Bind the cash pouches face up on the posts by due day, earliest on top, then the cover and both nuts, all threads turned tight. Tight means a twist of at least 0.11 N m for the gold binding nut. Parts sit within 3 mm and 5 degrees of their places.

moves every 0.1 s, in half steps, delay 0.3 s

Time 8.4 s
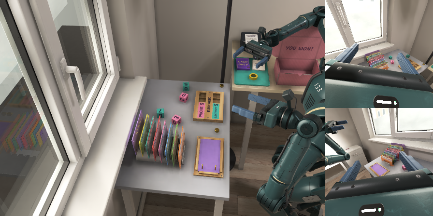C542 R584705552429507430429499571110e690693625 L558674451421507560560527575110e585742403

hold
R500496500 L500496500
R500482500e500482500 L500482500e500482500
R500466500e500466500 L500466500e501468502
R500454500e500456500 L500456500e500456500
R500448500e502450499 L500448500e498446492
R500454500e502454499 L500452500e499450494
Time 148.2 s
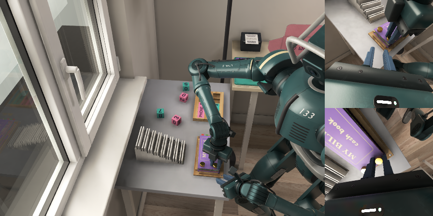C542 R546778464499600500567501426021e533704535 L549770442457557570585500552025e640763386

R500500500497618499500
R500500500498618501500
R500500500499618498500
R500500500499618498500
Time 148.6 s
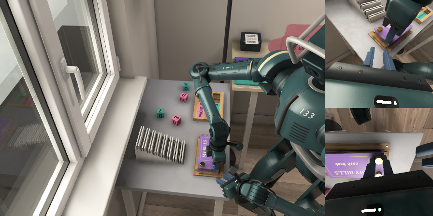C542 R546778464500600501485501401021e535709537 L549770442457557570585500552025e640763386

R500500500498618501500e510518506
R500500500498616501500
R500500500500618500500
R500500500500618500500
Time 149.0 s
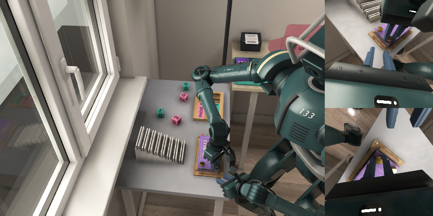C542 R546778464500600500413501450021e538714538 L549770442457557570585500552025e640763386

R500500500497616499500
R500500500497618499500
R500500500500618500500
R500500500500618500500
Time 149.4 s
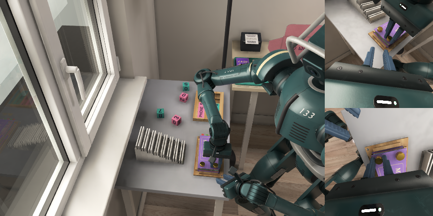C542 R546778464500600500407500536021e541720539 L549770442457557570585500552025e640763386

R500500500499618498500e513522499
R500500500499618498500
R500500500499616498500
R500500500497618499500
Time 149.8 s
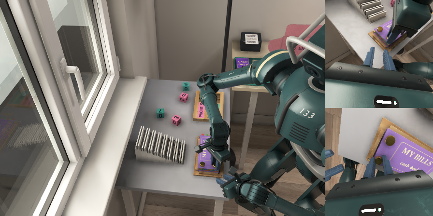C542 R546778464500600500471500596021e544726539 L549770442457557570585500552025e640763386

R500500500498614501500
R500500500500596500500
R500500500500576500500
R500500500498542501500
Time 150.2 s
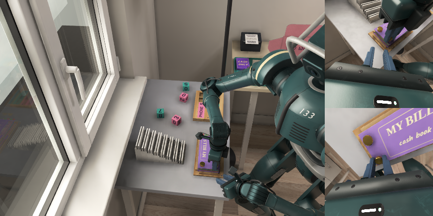C542 R546778464500600500555500584021e549733538 L549770442457557570585500552025e640763386

R500500500498514501500
hold
R500500500500500500500
R500500500500498500510
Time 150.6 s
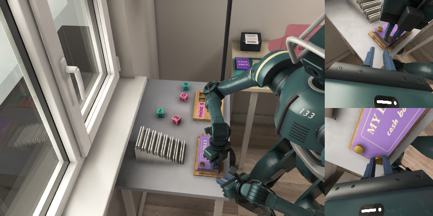C542 R546778464500600500581500559021e551736538 L549770442457557570585500552025e640763386

hold
R500500500500492500500
R500500500500466500500
R500500500500438500500
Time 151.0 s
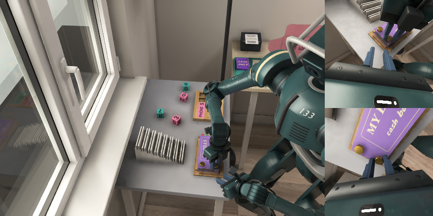C542 R546778464500600500581500559031e551736538 L549770442457557570585500552025e640763386

R500500500500412500500
R500500500500392500500
R500500500500386500500
R500500500501384502500
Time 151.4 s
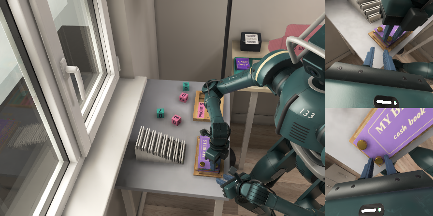C542 R546778464500600500548500588031e549732539 L549770442457557570585500552025e640763386

R500500500501382502500
R500500500500384500500
R500500500500382500500
R500500500501382502500e480468497
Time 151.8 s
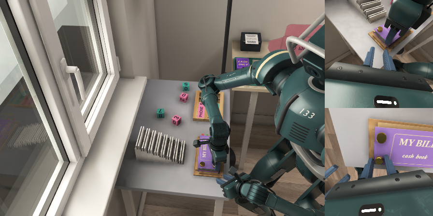C542 R546778464500600500462500593031e544726539 L549770442457557570585500552025e640763386

R500498500501382502500
R500498500500382500500
R500500500502382499500
R500500500503382501500
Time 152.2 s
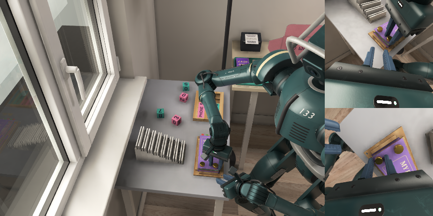C542 R546778464500600500404500528031e540719539 L549770442457557570585500552025e640763386

R502500499500382500500
R502500499500382500500
R500500500500382500500
R500500500501382502500
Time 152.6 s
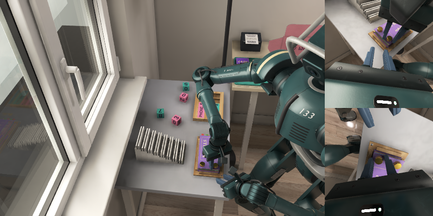C542 R547778464500600500418501443031e538714538 L549770442457557570585500552025e640763386

R500500500501382502500
R500500500500384500500e489470493
R500500500502384499500
R499500498501382502500
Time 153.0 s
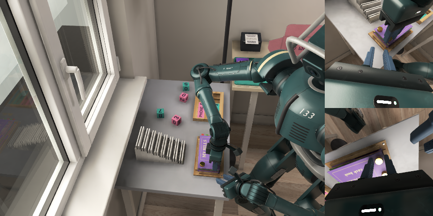C542 R546778464499600500493500400031e535709537 L549770442457557570585500552025e640763386

R500500500500384500500
R500500500502388499480
R500500500501402502500
R500498500501428502500
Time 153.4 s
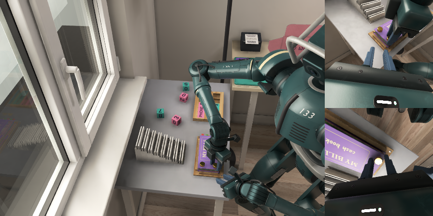C542 R546778464500600500574500432031e533703535 L549770442457557570585500552025e640763386

R500500500500488500500
R500500500500546500500
R500500500500586500500
R500500500499608498500
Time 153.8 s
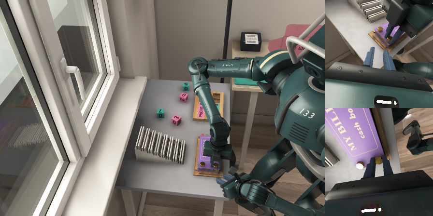C542 R546778464500600500596500473020e532701534 L549770442457557570585500552025e640763386

R498500501499616498500
R500500500499618498500
R500500500498618501500e507518505
R500500500498616501500
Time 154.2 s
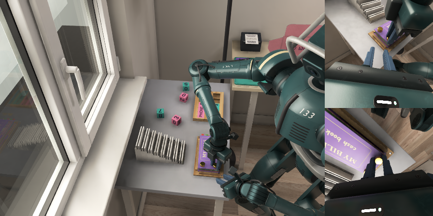C542 R546778464500600501551501414020e534705536 L549770442457557570585500552025e640763386

R500500500497616499500
R500500500497618499500
R500500500499618498500
R500500500499618498500
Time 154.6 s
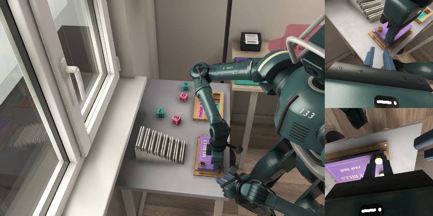C542 R546778464500600501465501406020e536710537 L549770442457557570585500552025e640763386

R500500500498618501500
R500500500500618500500
R500500500500616500500e510520501
R499500498500616500500
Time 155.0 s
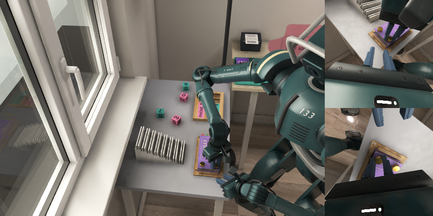C542 R546778464500600500405500469020e539716538 L549770442457557570585500552025e640763386

R500500500497618499500
R500500500497618499500
R500500500499616498500
R500500500500618500500
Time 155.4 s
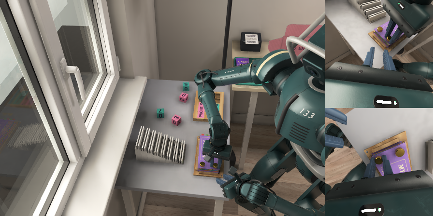C542 R546778464500600500416500555020e542721539 L549770442457557570585500552025e640763386

R500502500500618500500
R500500500499616498500e515524498
R500500500497618499500
R500500500497614499500
